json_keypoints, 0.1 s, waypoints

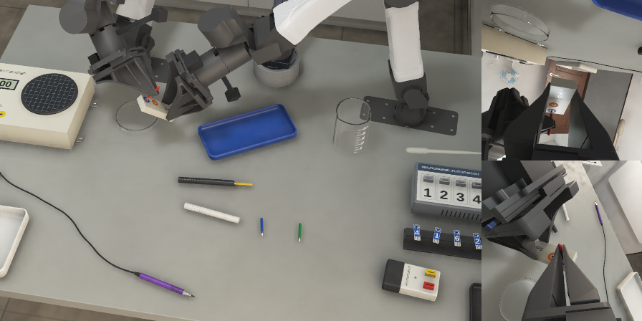R 257 -185 151, 56 57 -59, 79 -17 59, 4. L 248 -161 92, 50 -75 -43, 82 57 -5, 31. Camera 1220 232 1217, -61 -16 -78, -25 97 0
{"right": {"points": [189.6, -253.6, 222.8, 247.5, -182.6, 144.3, 266.9, -186.8, 158.7]}, "left": {"points": [187.7, -70.6, 143.3, 268.7, -146.2, 90.5, 226.9, -175.5, 93.1]}}

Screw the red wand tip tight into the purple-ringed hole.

{"right": {"points": [186.5, -252.6, 218.6, 248.2, -182.2, 142.7, 266.5, -186.9, 156.8]}, "left": {"points": [175.6, -79.7, 143.5, 255.7, -152.5, 87.7, 224.7, -179.8, 94.5]}}
